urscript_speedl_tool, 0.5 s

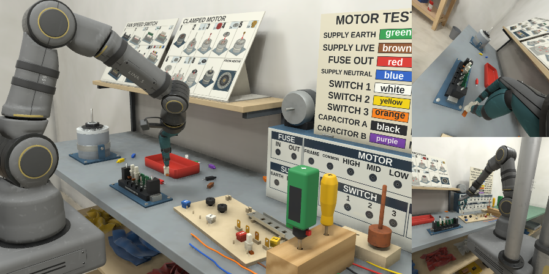R -108 313 1033, 1 100 0, -25 1 97, 0, tips 13 31 104, 13 49 105, 6 38 53. Base. Camera 442, 0 23 97, 100 0 0

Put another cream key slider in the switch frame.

speedl(in_tool([0.066, 0.082, -0.024, 0.00, -0.01, 1.08]), a=5)
rq_move(255)
set_thumb([0.000, 0.000, 0.000])
set_index([0.000, 0.000, 0.000])
set_middle([0.000, 0.000, 0.000])
set_base([0.000, 0.000, 0.000])
